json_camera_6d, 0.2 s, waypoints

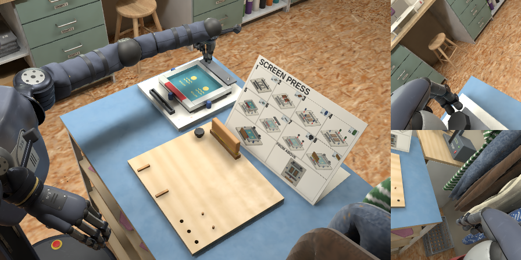R -238 198 824, 0 69 72, 99 11 -10, 96, tips 15 -12 123, 21 106 124, 4 106 125, -13 107 122, -28 104 102. L 49 -300 1648, 0 69 73, 21 71 -67, 40, tips 15 -19 125, 24 -74 126, 6 -75 125, -10 -40 66, -22 -40 59. Base. Camera 1933, 0 -69 -72
{"right": {"position": [-0.238, 0.198, 0.824], "rotation": [0.152, -0.715, 0.682, 0.988, 0.112, -0.102], "gripper": 0.096, "thumb": [0.015, -0.012, 0.123], "index": [0.021, 0.106, 0.124], "middle": [0.004, 0.106, 0.125], "ring": [-0.013, 0.107, 0.122], "little": [-0.028, 0.104, 0.102]}, "left": {"position": [0.049, -0.300, 1.648], "rotation": [0.978, -0.150, 0.147, 0.210, 0.711, -0.671], "gripper": 0.040, "thumb": [0.015, -0.019, 0.125], "index": [0.024, -0.074, 0.126], "middle": [0.006, -0.075, 0.125], "ring": [-0.010, -0.040, 0.066], "little": [-0.022, -0.040, 0.059]}, "base": [0.000, 0.000, 0.000]}

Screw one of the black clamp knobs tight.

{"right": {"position": [-0.238, 0.198, 0.824], "rotation": [0.152, -0.716, 0.682, 0.988, 0.112, -0.103], "gripper": 0.096, "thumb": [0.015, -0.012, 0.123], "index": [0.021, 0.106, 0.124], "middle": [0.004, 0.106, 0.125], "ring": [-0.013, 0.107, 0.122], "little": [-0.028, 0.104, 0.102]}, "left": {"position": [0.050, -0.299, 1.647], "rotation": [0.983, -0.132, 0.130, 0.185, 0.715, -0.675], "gripper": 0.023, "thumb": [0.015, -0.030, 0.125], "index": [0.024, -0.068, 0.126], "middle": [0.006, -0.064, 0.125], "ring": [-0.010, -0.040, 0.064], "little": [-0.021, -0.040, 0.058]}, "base": [0.000, 0.000, -0.001]}
